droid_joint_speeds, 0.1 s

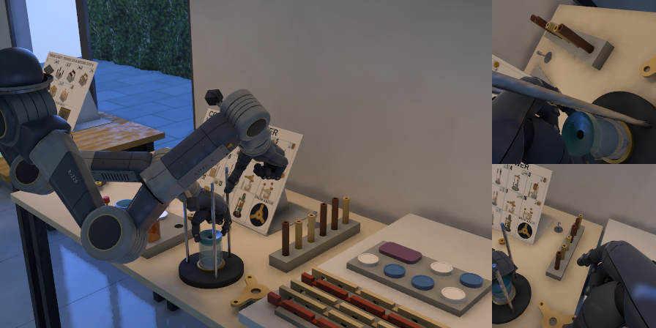R joints 73 58 -41 84 80 -98 -7, 462 -402 317, -7 42 -90, 99 17 0, 72, tips 15 -12 123, 16 105 124, 6 44 74, -10 40 67, -22 39 60. L joints -70 52 37 45 -60 -67 36, 488 -204 105, 4 21 -98, -98 19 0, 34, tips 15 -12 124, 15 -78 125, 6 -45 63, -10 -42 56, -22 -41 51. Torso joints 585. Base. Camera -213 -1317 772, 55 76 -35, 80 -59 -2

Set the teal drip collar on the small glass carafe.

[0.00, 0.00, 0.00, 0.00, 0.00, 0.00, 0.00, 0.37, 0.001, 0.059, 0.005, -0.005, -0.056, 0.004, 0.000, 0.000, 0.000, 0.000, 0.000, 0.000, 0.000, 0.000, 0.000, 0.00, 0.00, 0.00, 0.00, 0.00, 0.00, 0.00, 0.79, -0.005, 0.083, 0.010, -0.007, -0.072, 0.011, 0.000, 0.000, 0.000, 0.000, 0.000, 0.000, 0.000, 0.000, 0.000, 0.000, 0.000, 0.000, 0.00]
